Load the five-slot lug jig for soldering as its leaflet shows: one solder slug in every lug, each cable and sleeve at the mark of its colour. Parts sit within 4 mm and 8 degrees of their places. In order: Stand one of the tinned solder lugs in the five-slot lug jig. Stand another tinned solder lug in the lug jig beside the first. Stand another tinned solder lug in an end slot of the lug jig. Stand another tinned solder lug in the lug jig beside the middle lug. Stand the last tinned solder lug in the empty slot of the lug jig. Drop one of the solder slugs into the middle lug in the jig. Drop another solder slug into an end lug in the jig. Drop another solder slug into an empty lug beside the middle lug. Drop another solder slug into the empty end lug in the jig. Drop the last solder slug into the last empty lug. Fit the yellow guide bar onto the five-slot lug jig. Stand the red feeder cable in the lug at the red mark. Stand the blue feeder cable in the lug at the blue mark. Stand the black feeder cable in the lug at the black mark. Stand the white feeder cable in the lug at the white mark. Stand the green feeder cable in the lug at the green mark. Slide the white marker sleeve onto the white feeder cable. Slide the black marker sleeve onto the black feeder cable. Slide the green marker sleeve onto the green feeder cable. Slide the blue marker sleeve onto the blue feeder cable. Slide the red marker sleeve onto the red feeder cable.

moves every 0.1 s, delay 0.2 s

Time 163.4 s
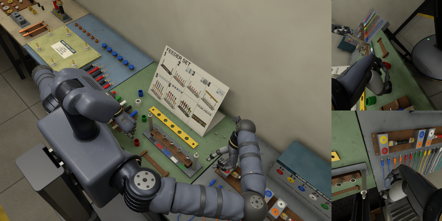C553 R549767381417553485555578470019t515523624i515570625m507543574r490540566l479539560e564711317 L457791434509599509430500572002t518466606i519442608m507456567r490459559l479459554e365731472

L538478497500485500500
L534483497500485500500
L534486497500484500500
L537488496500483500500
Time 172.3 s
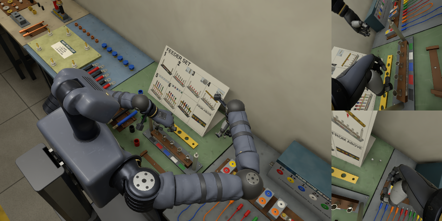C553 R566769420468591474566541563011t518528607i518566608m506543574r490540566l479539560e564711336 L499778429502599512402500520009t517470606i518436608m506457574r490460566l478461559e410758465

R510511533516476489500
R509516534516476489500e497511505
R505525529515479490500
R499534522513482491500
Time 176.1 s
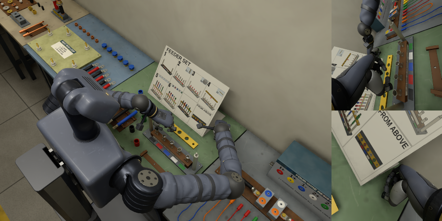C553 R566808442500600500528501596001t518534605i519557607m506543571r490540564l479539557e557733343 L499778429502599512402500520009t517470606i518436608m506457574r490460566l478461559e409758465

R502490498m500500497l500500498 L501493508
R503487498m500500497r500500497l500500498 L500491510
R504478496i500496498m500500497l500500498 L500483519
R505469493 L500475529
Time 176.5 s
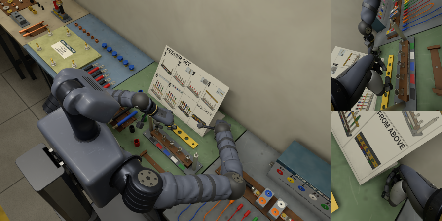C553 R567805441500600499528501596001t518535605i518558607m506543568r491540561l479539555e558731341 L500775431502599512402500520009t517470606i518436608m506457574r490460566l478461559e409756467

R503461490m500501498r499501498l500501499 L500469535
R497458487500501500500e509479482 L500466538
R486464486500503500500e507483482 L501468536
R475476486500504500500e504491485 L501473530
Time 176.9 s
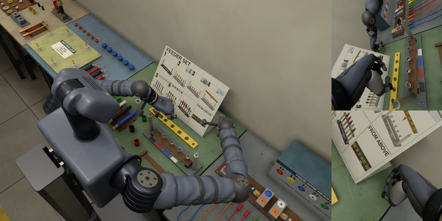C553 R568791437500600500528500596001t518535606i518557607m506544565r490541558l479540553e562724335 L500764444502599511402500520009t517470606i518436608m506457574r490460566l478461559e408747474

R470485488500504500500r500502499l500501499 L500480522
R468488489500504500500 L500486516
R461489488500505501500 L500493508
R453488488500506501500 L500498503
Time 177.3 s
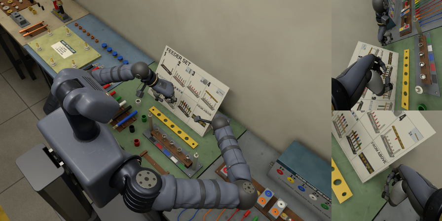C553 R557781432501600500534500594001t518535606i518557607m506544565r490542557l478541552e563722329 L500754456502599511402500520009t517470606i518436608m506457574r490460566l478461559e408741478

R445488488499507500500e498506509
R440489490499507500500e497507519
R438490494500507500500e494510529
R437492497500507500500e490514539 L500500500
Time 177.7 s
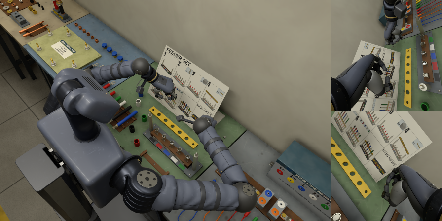C553 R533775426500600500544500590001t518535606i518557607m506544565r490543557l478542552e562724332 L500753457502599512402500520009t517470606i518436608m506457574r490460566l478461559e408741478

R437494503500506500500e484516550
R438497509499504500500e478517556
R444503517499502500500e473516555
R453510524e471515548
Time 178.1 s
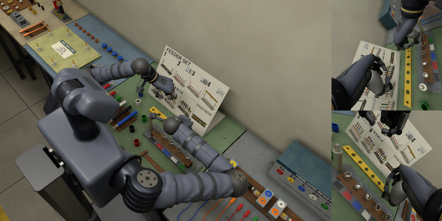C553 R509773426500600501551499586001t518535606i518557607m506544565r490543557l478542552e555731352 L500753457502599512402500520009t517470606i518436608m506457574r490460566l478461559e408741478

R469519522e476514531
R485526516e485513513
R496526508
R500520502
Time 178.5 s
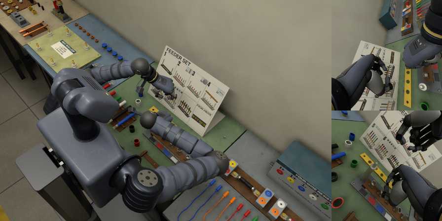C553 R492778435501600500552500585001t518535606i518557607m506544565r490543557l478542552e545737367 L500753457502599512402500520009t517470606i518436608m506457574r490460566l478461559e408741478

R500511500
hold
hold
hold
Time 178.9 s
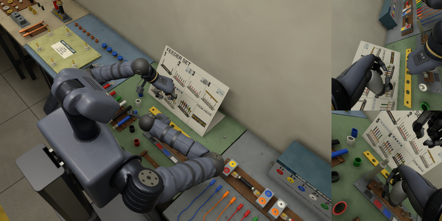C553 R491786436500600500552500586001t518535606i518557607m506544565r490543557l478542552e543740366 L500753457502599512402500520009t517470606i518436608m506457574r490460566l478461559e408741478

hold
hold
hold
R500499500
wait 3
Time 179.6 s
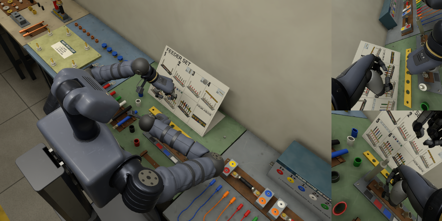C553 R492785436500600500552500586001t518535606i518557607m506544565r490543557l478542552e544740366 L500753457502599512402500520009t517470606i518436608m506457574r490460566l478461559e408741478

R498503503
R495506505
R495508504
R497509502
R499508501
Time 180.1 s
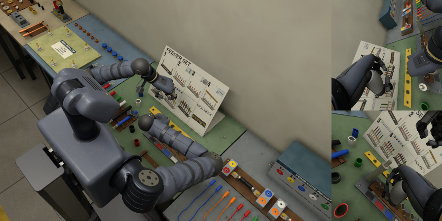C553 R490788438500600500552500586001t518535606i518557607m506544565r490543557l478542552e542741367 L500753457502599512402500520009t517470606i518436608m506457574r490460566l478461559e408741478

R500505500
hold
R500501500
hold
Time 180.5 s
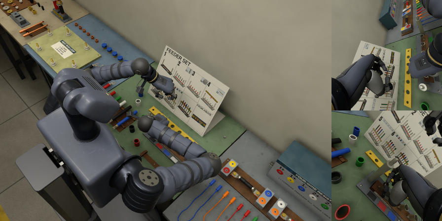C553 R490790438500600500552500586001t518535606i518557607m506544565r490543557l478542552e541742367 L500753457502599512402500520009t517470606i518436608m506457574r490460566l478461559e408741478

hold
Rt500502500
Rt500501500i500499500
Rt500499500i500501500
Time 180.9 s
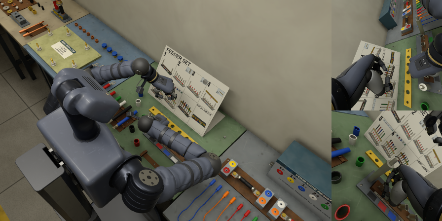C553 R490790438500600500552500586001t518534606i518557607m506544565r490543557l478542552e541742367 L500753457502599512402500520009t517470606i518436608m506457574r490460566l478461559e408741478

Rt500498500i500502500
Rt500496501i500503500
Rt500496500i499504499
Rt500498500i499504500m500500502r500500502l500500501
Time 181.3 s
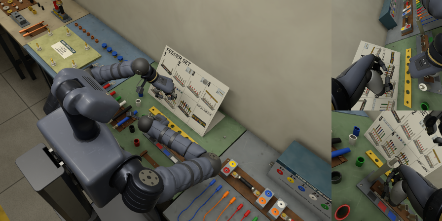C553 R490790438500600500552500586005t517532606i518559608m506544565r490543557l478542552e541742367 L500753457502599512402500520009t517470606i518436608m506457574r490460566l478461559e408741478

Rm500499505r500498504l501498503
R500498500m500500506r500500504l500499503
R500492500i500501500m500500506r500498505l501498505
R501483499m500500502r500499505e504491503
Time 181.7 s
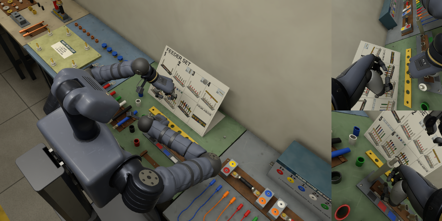C553 R490790438500600500552500586009t517530606i518563608m506544569r490541561l478540554e541742367 L500753457502599512402500520009t517470606i518436608m506457574r490460566l478461559e408741478

R502474495500501500500m500500502l501499504e507487503
R507469490500502500500m500500502l500500502
R522474482500503500500r500500501
R538483475500504500500
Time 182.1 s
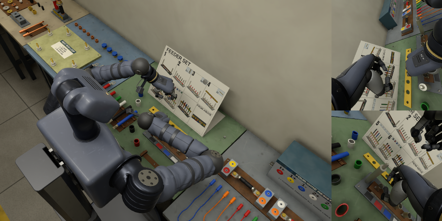C553 R492778435500600501553499585009t518530606i518564608m506544573r490540565l479539559e544737367 L500753457502599511402500520009t517470606i518436608m506457574r490460566l478461559e408741478

R550493477500504500500m500500501e528487457
R556500484500504501500e525485455
R558505491499505500500e520487457
R558507497499505500500e514489463
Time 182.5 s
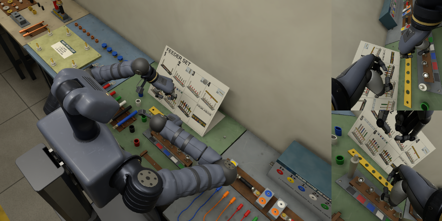C553 R511776427500600501558499581009t518530606i518564608m506544574r490540566l478539559e555732350 L500753457502599512402500520009t517470606i518436608m506457574r490460566l478461559e408741478

R559509501500505500500e510491469
R559510503500505500500e507492476
R559511506500505500500e504495483
R558512508501505500500e502496490
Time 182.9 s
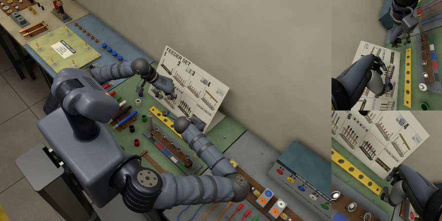C553 R536779427500600500564500577009t518530606i518564608m506544574r490540566l478539559e560728337 L500753457502599512402500520009t517470606i518436608m506457574r490460566l478461559e408741478

R556514510501505499500e501498496
R555515512500505499500e500499503
R550517513500504500500e499501508
R543519512501503500500
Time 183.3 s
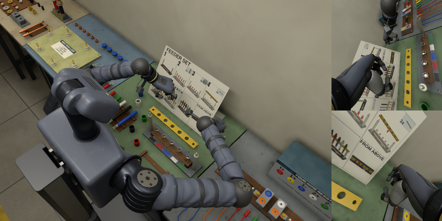C553 R561785431500600500569500572009t518530606i518564608m506544574r490540566l478539559e561727334 L500753457502599512402500520009t517470606i518436608m506457574r490460566l478461559e408741478

R532522509501502499500
R520524507500502499500
R509522504
R501517502
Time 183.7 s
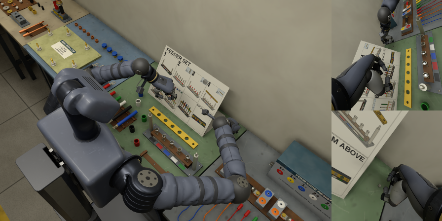C553 R577796436500600500572500569009t518530606i518564608m506544574r490540566l478539559e559729339 L500753457502599512402500520009t517470606i518436608m506457574r490460566l478461559e408741478

R499509500
hold
hold
hold
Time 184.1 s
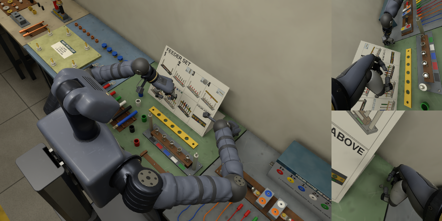C553 R576799436500600500572500569009t518530606i518564608m506544574r490540566l478539559e558732340 L500753457502599512402500520009t517470606i518436608m506457574r490460566l478461559e408741478

R500500500
R500503500t500498500i500501500
R499507501
R499510501
R499513501
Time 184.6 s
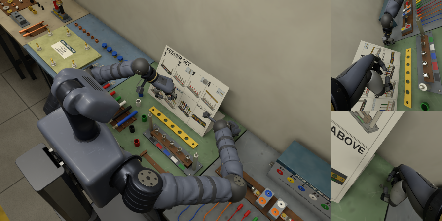C553 R576801436500600500572500569011t518528606i518565608m506544574r490540566l478539559e558732340 L500753457502599512402500520009t517470606i518436608m506457574r490460566l478461559e408741478

R499513501
R500512500
R500509500
R500507500
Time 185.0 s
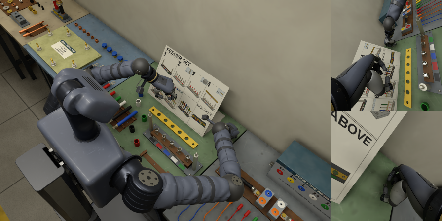C553 R576806436500600500572500569011t518528606i518565608m506544574r490540566l478539559e556735341 L500753457502599512402500520009t517470606i518436608m506457574r490460566l478461559e408741478

R500504500
R500502500
hold
hold
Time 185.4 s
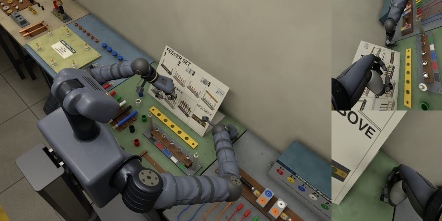C553 R576808436500600500572500569011t518528606i518565607m506544574r490540566l478539559e556736342 L500753457502599512402500520009t517470606i518436608m506457574r490460566l478461559e408741478

Rt500505500i500496500
hold
Ri500496501
Ri500496501
Rt500502500i500496500
Rt500502500i501495500
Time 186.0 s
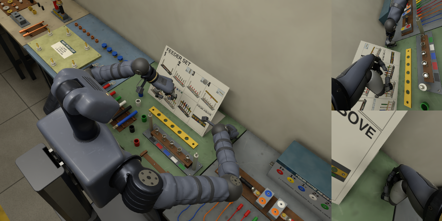C553 R576808437500600500572500569005t518533606i518561607m506544574r490540566l478539559e556736342 L500753457502599512402500520009t517470606i518436608m506457574r490460566l478461559e408741478

Rt500503500i501495500
Rt500499500i500499500
Rt500501498i500498498m500500498r500500498l501500499
Rt500502498m500500497r500500497l501500497
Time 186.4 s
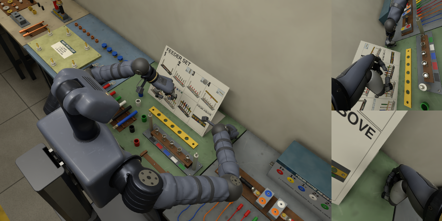C553 R576808437500600500572500569002t517534607i519558608m506544574r490540566l478539559e556736342 L500753457502599512402500520009t517470606i518436608m506457574r490460566l478461559e408741478

R500500499t501504498i501497499m500500497
R500496499m500500497r500500497l501500497
R500492500m500500497r500500497e503493499
R500488501t500502500i500498499m500500497l500500498
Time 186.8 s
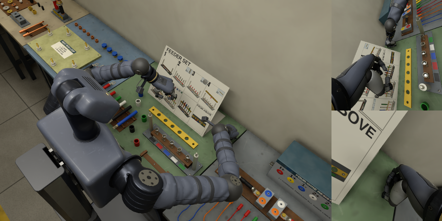C553 R576808436500600500572500569001t518534605i519558607m506544571r490540563l479539557e556736341 L500753457502599512402500520009t517470606i518436608m506457574r490460566l478461559e408741478

R498482500500498500500t500501500m500500497r500501498l500501499
R495472498500495500500
R487465493500491500500l500501500
R473462487500486500500m500500501
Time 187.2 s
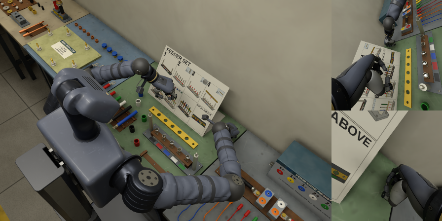C553 R575802436500600500571500571001t518534606i519557607m506544567r490541560l479540554e558731339 L500753457502599512402500520009t517470606i518436608m506457574r490460566l478461559e408741478

R461465482500481501500e510480473
R454469480500477501500e508481473
R450475478500475500500t500503499i500497499e505485475
R447479477500474500500m500500499e504485476
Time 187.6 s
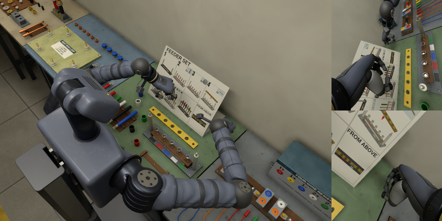C553 R563786430500600500553499585002t518534606i519557607m506544568r490541560l479540554e562724328 L500753457502599512402500520009t517470606i518436608m506457574r490460566l478461559e408741478

R446483476499474501500l500500499
R446487475499475501500t501504498i501496498m500500498r500501499
R447493477500476501500m500501498r499501498l500501498
R450501478500479501500t500504499
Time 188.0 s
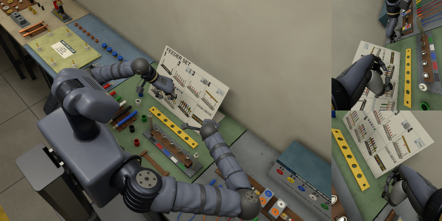C553 R540778420501600500518500598001t518534606i518557608m507544567r490541560l478540554e563719319 L500753457502599512402500520009t517470606i518436608m506457574r490460566l478461559e408741478

R460511482499483501500m500500499
R474520489499488500500t500503499
R487524495500492500500i500497499
R495521498t500502499m500500501r500500501l501499501
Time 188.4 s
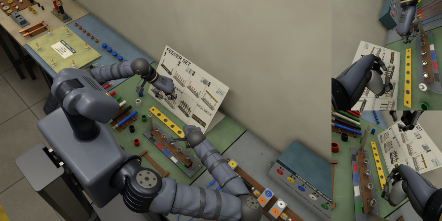C553 R522779411500600500489500599001t518535606i519557608m507544565r490542558l478541552e562721317 L500753457502599512402500520009t517470606i518436608m506457574r490460566l478461559e408741478

R499514499m500500502l501499502
Rr500499502
Rm500500502
hold
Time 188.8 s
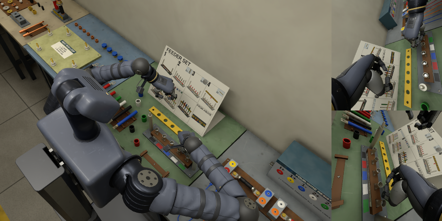C553 R519787411500600500485500599001t518534606i518557608m507544567r490542559l479540554e561724317 L500753457502599512402500520009t517470606i518436608m506457574r490460566l478461559e408741478

hold
R496502500
R493504499
R493506499
R496506499e500501502
